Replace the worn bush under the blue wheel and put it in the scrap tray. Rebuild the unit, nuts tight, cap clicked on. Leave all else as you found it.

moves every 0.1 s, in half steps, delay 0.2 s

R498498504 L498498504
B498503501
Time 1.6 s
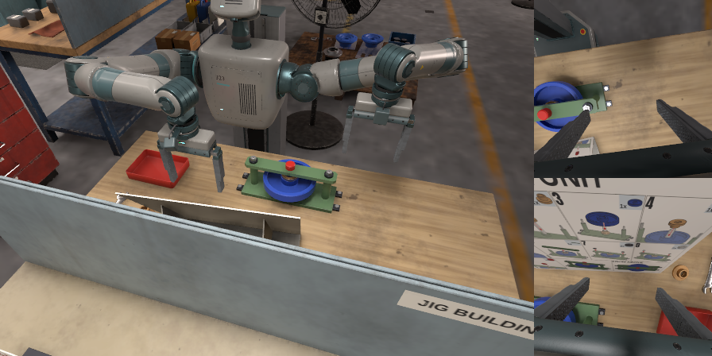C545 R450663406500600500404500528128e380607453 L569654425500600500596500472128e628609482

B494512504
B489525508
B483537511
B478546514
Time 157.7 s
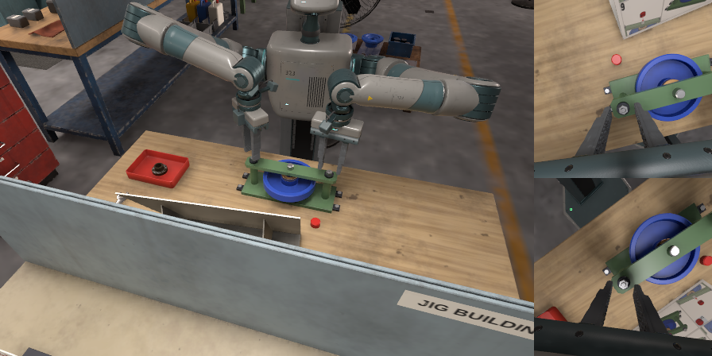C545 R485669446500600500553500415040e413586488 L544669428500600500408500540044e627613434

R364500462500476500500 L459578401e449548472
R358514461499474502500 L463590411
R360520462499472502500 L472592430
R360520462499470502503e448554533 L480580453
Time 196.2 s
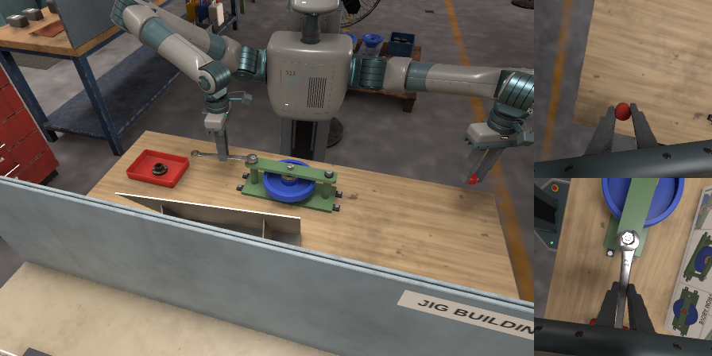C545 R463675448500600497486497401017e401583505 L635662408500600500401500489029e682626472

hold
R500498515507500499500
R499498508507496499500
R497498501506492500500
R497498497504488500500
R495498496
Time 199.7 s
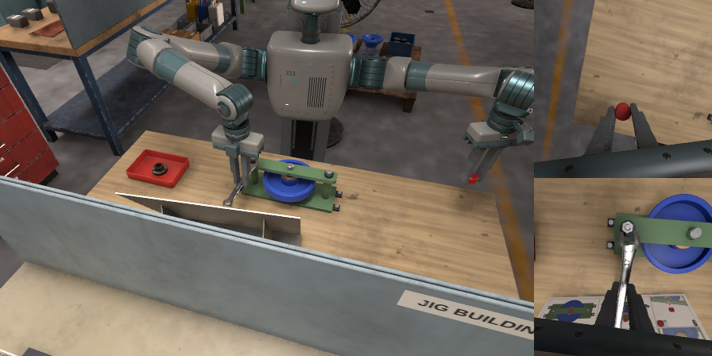C545 R479675420500600500593500464017e415598477 L635662408500600500401500489029e682626472

R485498509500514500500
R485498509500514500500
R485498511500514500500
R486498514500514500500
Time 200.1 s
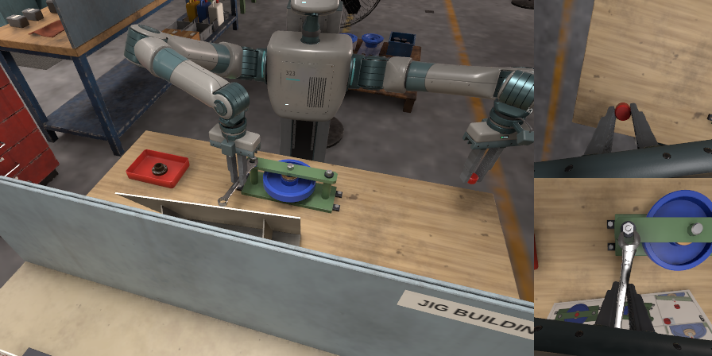C545 R477675421500600499591499457017e414597478 L635662408500600500401500489029e682626472

R486498514500514500500
R488498514502512501500
R489498515502512501500
R493498517502510501500
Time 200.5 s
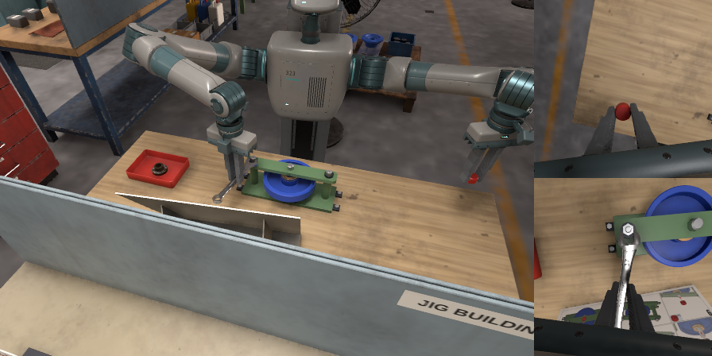C545 R475675422501600499586499450017e412597480 L635662408500600500401500489029e682626472

R497498518500506500500
R499496517500504500500
R499496517
R500498515
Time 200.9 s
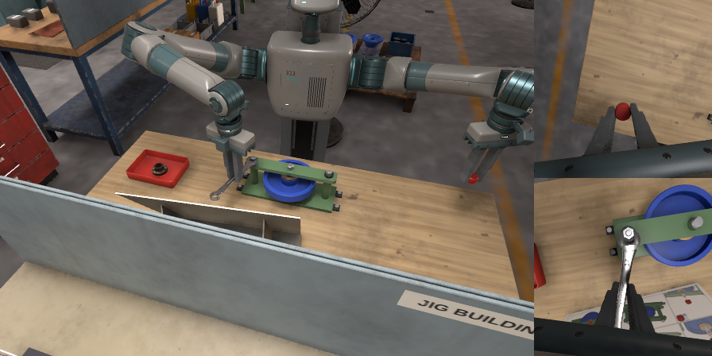C545 R474675424500600500583500445017e411597481 L635662408500600500401500489029e682626472

R500498511500500500500
hold
R498498504
hold
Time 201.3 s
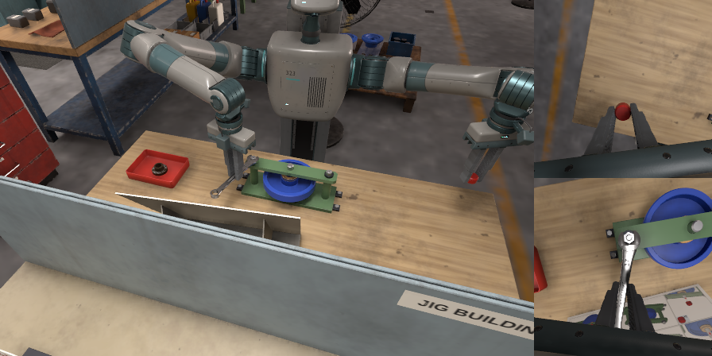C545 R474675426500600500583500444017e410596482 L635662408500600500401500489029e682626472

hold
R492498508500510500500
R484498513500520500500
R476498521500532500500
R470498526500542500500e482488527
R463498537502552501500
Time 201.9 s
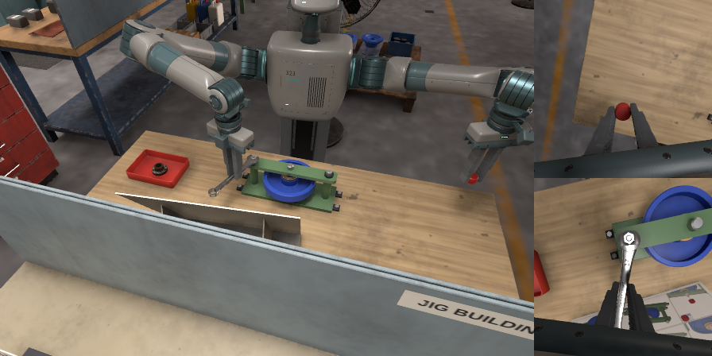C545 R473675427501600499579499438017e409596484 L635662408500600500401500489029e682626472

R458498545504556502500
R458498550504558502500
R461498553505556504500
R465498555507556505500
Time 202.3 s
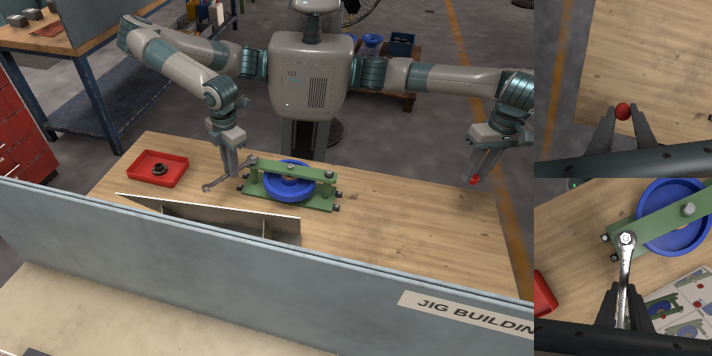C545 R469675430503600498560497420018e404594489 L636662408500600500401500488029e682626472

R469498559507556503500
R472498562507556503500
R476498564507556503500
R480498565509554504500e496480526
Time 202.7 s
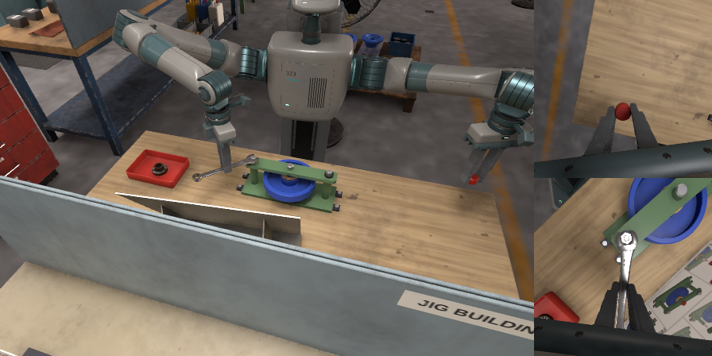C545 R466675436502600496536496407018e401592495 L635662408500600500401500489029e682626472

R484498565510552502500e499480523
R488498560510544502500
R491498553510534502500
hold
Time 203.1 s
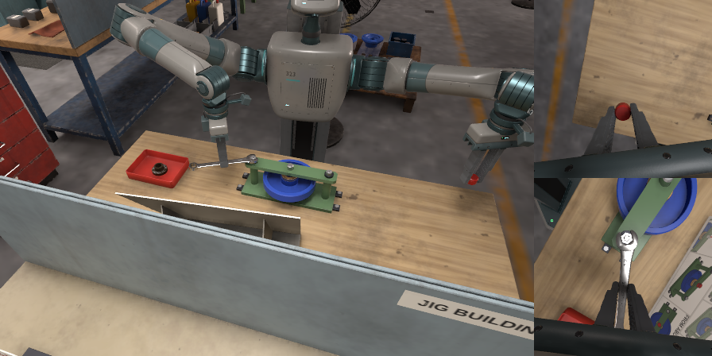C545 R464675441501600496514496401018e400590500 L635662408500600500401500489029e682626472

hold
hold
R495498533
hold
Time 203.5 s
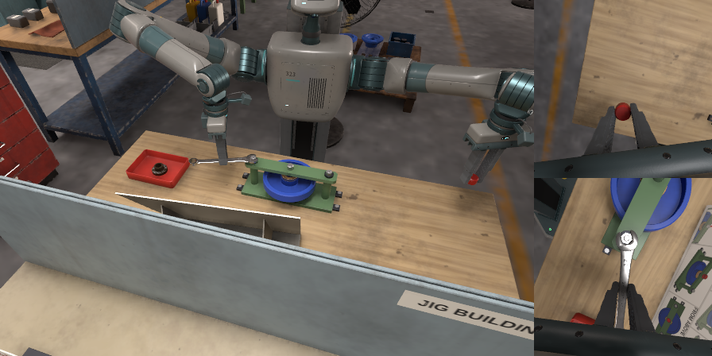C545 R464675443501600496505496400018e399589502 L635662408500600500401500489029e682626472

hold
R497498523510500502500 L478494512
R497498514510494502500 L456494519
R498498506510490502500 L420494527
R496498498508488501500 L392496531
R497498497506488500500 L373496534e454476449
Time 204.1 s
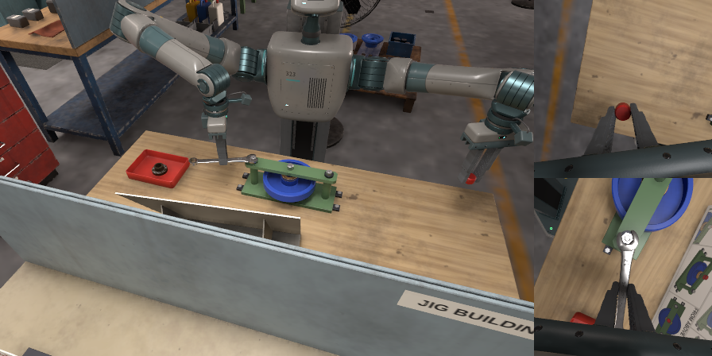C545 R463675443501600497507497400017e400589501 L631662409500600500401500489029e681625471

R494498498 L366498538e449472446
R489500495 L364496537e443470444
R480500496 L363498539e437472442
R474500494 L363496539e429468441
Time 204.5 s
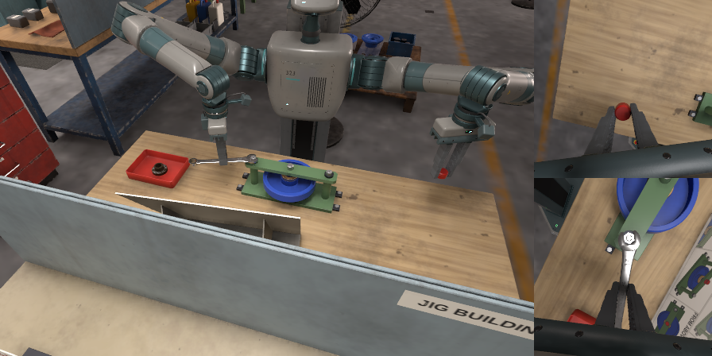C545 R463674443501600500511500401017e401590499 L614661413501600499401501489029e675622465

R473496493 L363496539e423466440
R478478495 L363496539e417466440
R482458497 L364496537e410470439
R473440493500492500500 L365498540e403470441
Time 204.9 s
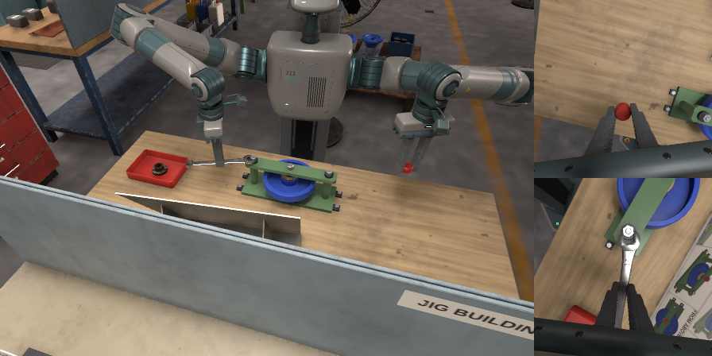C545 R460675441501600500512500401017e399591499 L592661419501600499401501489029e665617455

R450434486498482499500 L366498538e397468445
R417458475500472500500 L366498538e391468449
R391490466500462500500 L364496537e385468453
R376522460499456502500 L363496539e384472457
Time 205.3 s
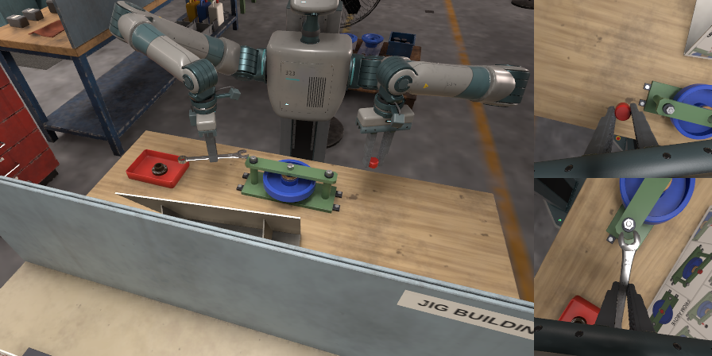C545 R456667440501600500516500401017e398590502 L570661424501600500401501489029e649611446

R370538458499452502500 L364496537e380474461
R372544460497448501500 L366498538e376476466
R372546460497444501500 L367502538e372478473
R372548460497442501500 L370508537e375486477
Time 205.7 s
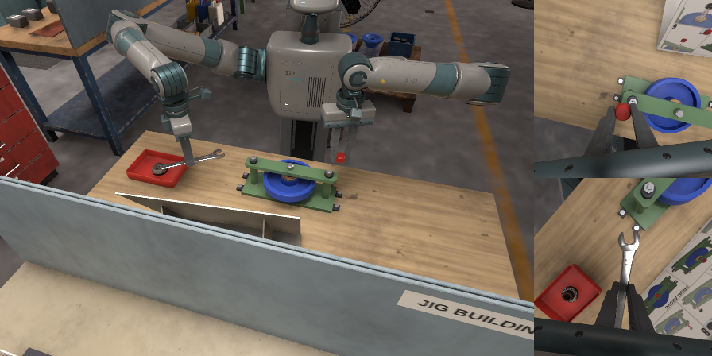C545 R434669432501600501542500409017e390600505 L545661431501600500401501488029e625604437

R372548458497442501500 L375520535e378496480
R372548458499442502500 L397534529e397510482
R375546457499442502500 L424546523e424518484
R374546459498442504500 L457546515
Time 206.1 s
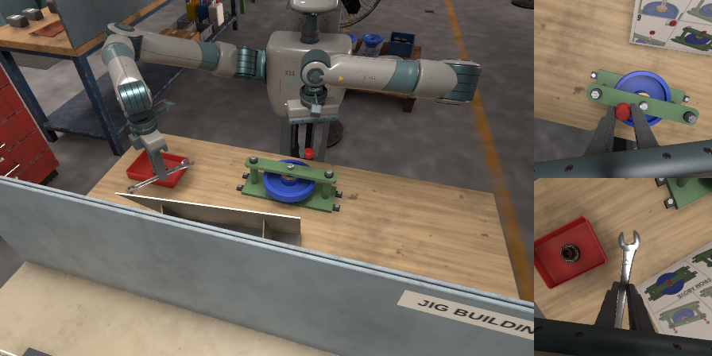C545 R416676426501600501566500425017e386607506 L525662435501600500401501489029e609602434

R377548458497444503500 L482538508
R378554461497446501500 L496522505
R382560462497450501500
R397566466497458501500
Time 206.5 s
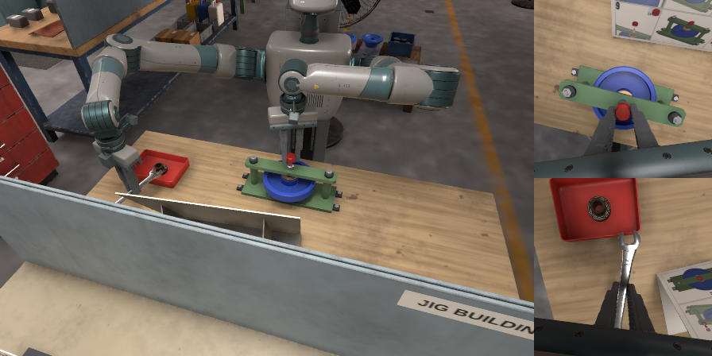C545 R395684419501600501587500450017e385614503 L515669438501600500401501488029e600605432

R418570473497466503500
R447564481498476504500
R474554489498484504500
R492540494
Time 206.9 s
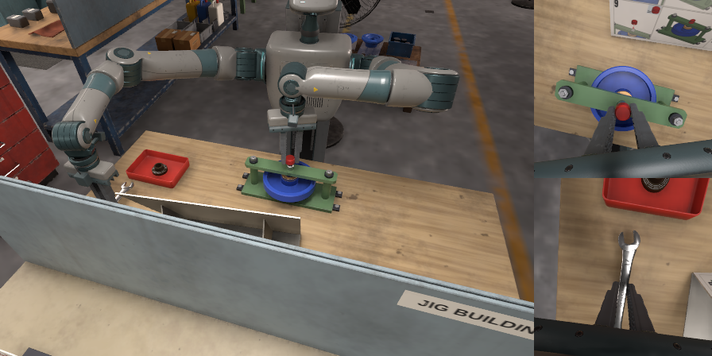C545 R377695413502600501596499473017e386622498 L515671438501600500401500489029e600605432

R500530500
R502518501
hold
hold
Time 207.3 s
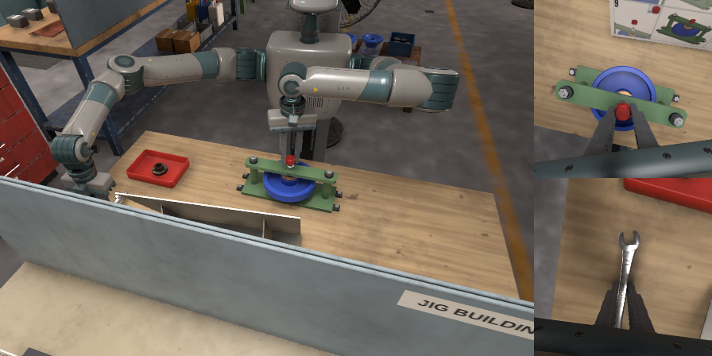C545 R373704411500600500598500480017e386627495 L515671438500600500401500489029e600605432

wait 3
L503500499
L504500500
hold
hold
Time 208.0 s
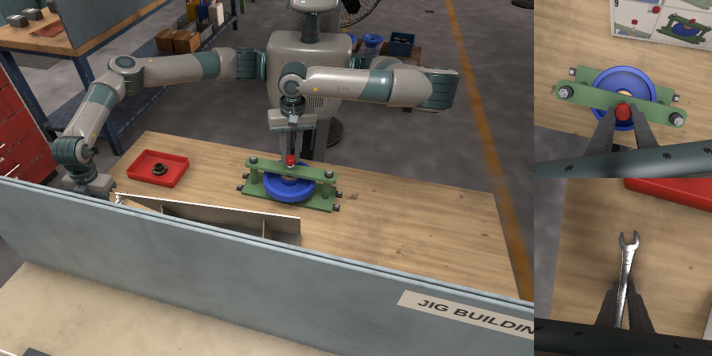C545 R373704411500600501598500480017e386627495 L515671438501600500401500489029e600606431

hold
R502496501500500500500
hold
hold
hold
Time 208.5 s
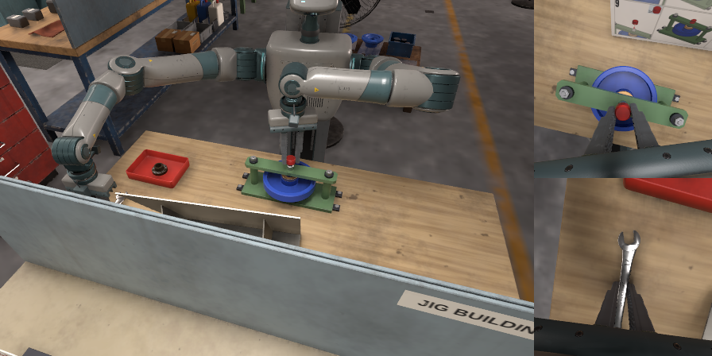C545 R373704411500600501598500480017e386627495 L515671438500600500401500489029e600606431

L504498502
R503498503500500500527
hold
hold
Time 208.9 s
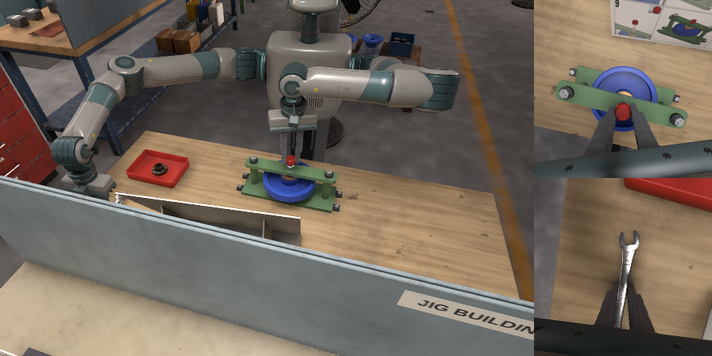C545 R373704411500600501598500480038e386627495 L516671438501600500401500489029e600606431

hold
R502494501 L501500503
R502480501498500499500 L502506501
R504460500498500499521 L504514502502500501500
R504430502 L504520502
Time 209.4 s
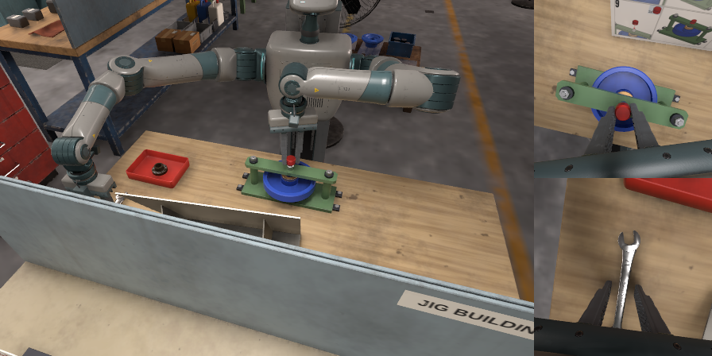C545 R373704411500600501598500480044e386627495 L515671438501600500401500489029e600606431

R504402502500500500533 L504522502
R502382501 L504522502
R501376503 L502522501
R501386503 L502524501
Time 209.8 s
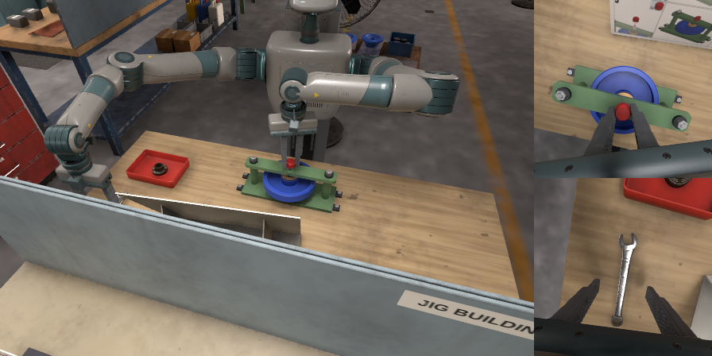C545 R373693411501600500598499480089e386624496 L516674438500600501401500489029e600608431

R504404502 L502520501
R504430502 L504514502
R501454503
R502476501 L503506499
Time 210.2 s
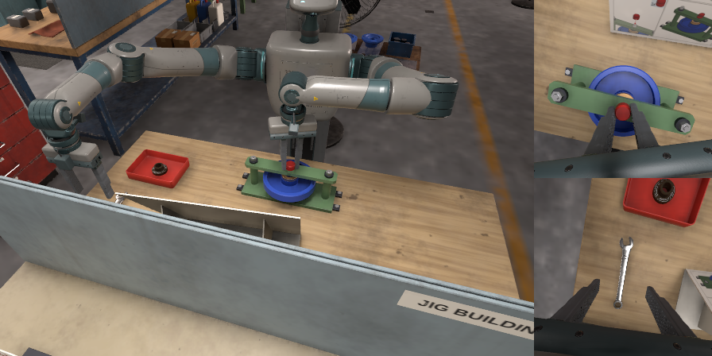C545 R373675411501600500598499480089e389616495 L515677438500600500401500489029e600610430

L503500499
L503498499
L503496499
hold
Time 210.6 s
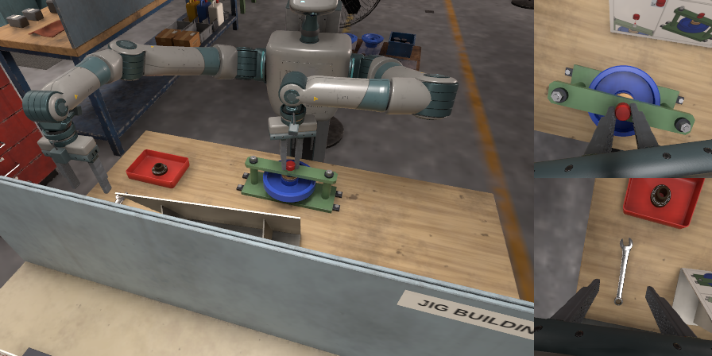C545 R373671411501600500598499480089e390614494 L515677438500600500401500489029e600610430

hold
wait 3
R506496502
hold
hold
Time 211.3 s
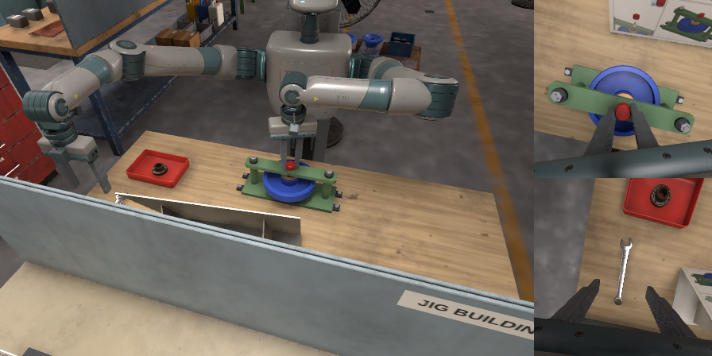C545 R373671411501600500598499480089e390614494 L515677438500600501401500489029e600610430

hold
R504498502
hold
hold
L502498501500500500500
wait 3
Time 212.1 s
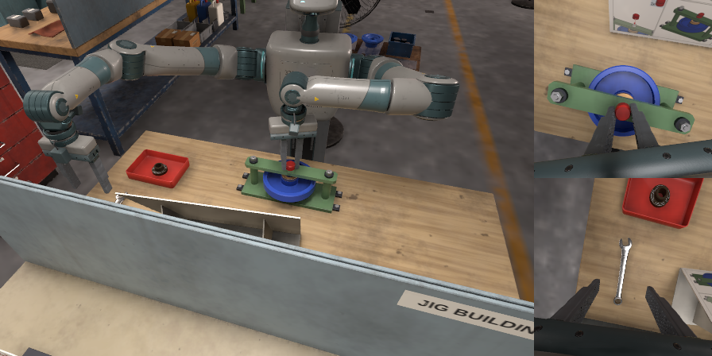C545 R374671411501600500598499480089e390614494 L515677438500600501401500489029e601610430

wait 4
L502498501500500500527
hold
hold
L503498503
L503494503
L504476502498500499500
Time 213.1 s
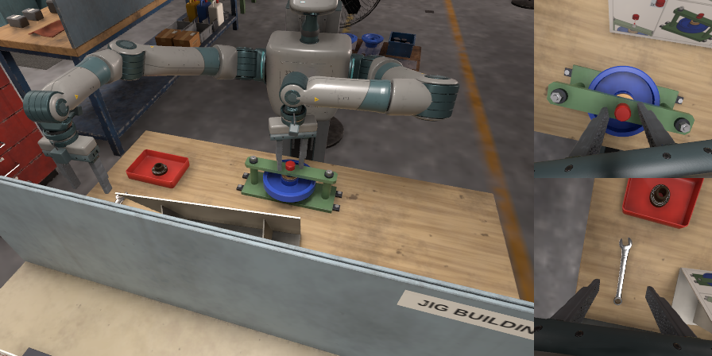C545 R374671411501600500598499480089e390614494 L515677438500600501401500489056e600610430

L506454502498500499510
L519430512
L536416523500500500514
L564420544e555454525
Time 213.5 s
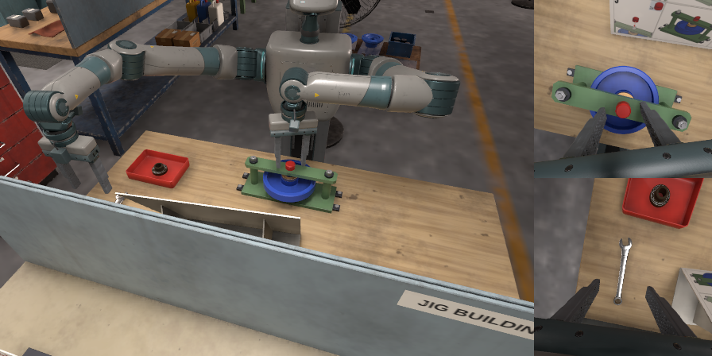C545 R374671411501600500598499480089e390614494 L516673438500600500401500489066e600608430

L589434558500500500510
L604452569
L608464573
L600474567
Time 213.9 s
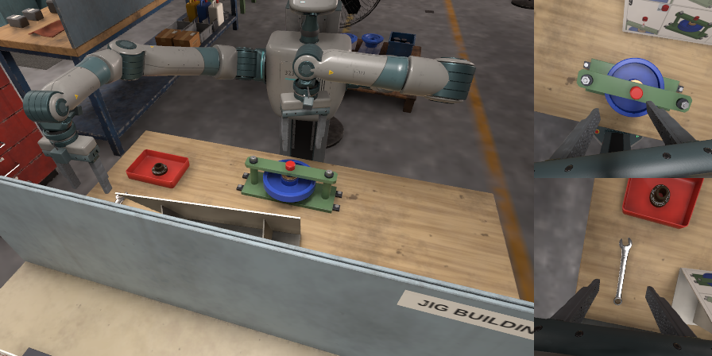C545 R374671411501600500598499480089e390614494 L526661445500600500401500489090e608601434

L585482557e572488525
L562488543
L542492528
L525496517
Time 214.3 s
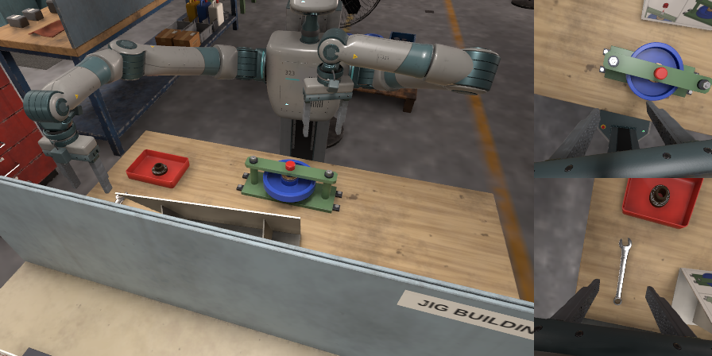C545 R374671411501600500598499480089e390614494 L541656455499600499401499489090e623598439

hold
hold
hold
L501498503
